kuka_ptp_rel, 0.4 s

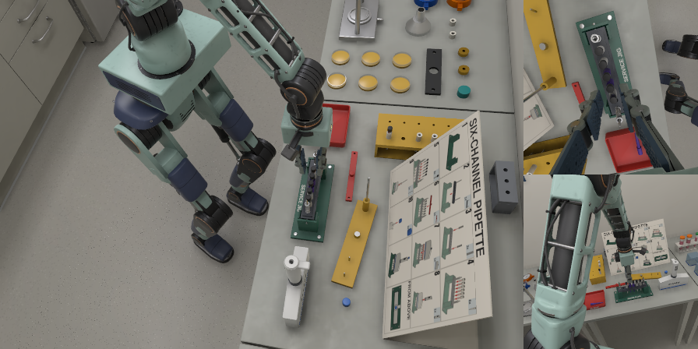R joints 23 31 19 113 -16 38 75, 475 -54 151, 0 0 -100, -93 -37 0, 26. Torso joints 381. Base. Camera 808 -535 1079, -38 37 -85, 83 55 -13

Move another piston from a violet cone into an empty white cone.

PTP_REL {A1 -0.56, A2 1.49, A3 -0.68, A4 0.04, A5 -0.67, A6 -1.49, A7 0.25}
